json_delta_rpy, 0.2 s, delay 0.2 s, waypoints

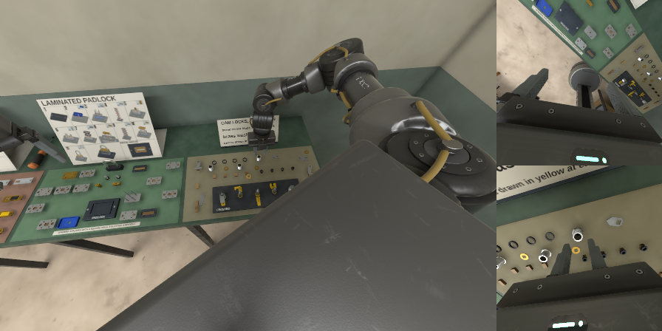R 480 -376 67, 0 0 -100, -49 -87 0, 32. L 549 228 406, 0 0 -100, 0 -100 0, 110. Head -36 58. Camera 107 -40 745, 43 -31 -85, -58 -81 0

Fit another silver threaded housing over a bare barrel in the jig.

{"right": {"position": {"x": 5.0, "y": 0.3, "z": -11.5}, "rotation": {"roll": -0.2, "pitch": -0.4, "yaw": -0.1}}, "left": {"position": {"x": 0.3, "y": -0.1, "z": -0.1}}, "head": {"pan": 0.1, "tilt": 0.0}}
